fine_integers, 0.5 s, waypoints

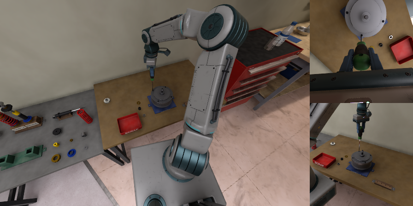R 573 21 280, -1 -2 -100, -95 31 0, 31. Base. Head -12 55. Camera -6 135 796, 55 -12 -82, -22 -98 0
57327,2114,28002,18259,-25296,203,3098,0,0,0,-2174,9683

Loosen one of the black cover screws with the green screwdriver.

57302,2167,28049,650,-31071,-145,2144,-2,1,-2,-2163,9684
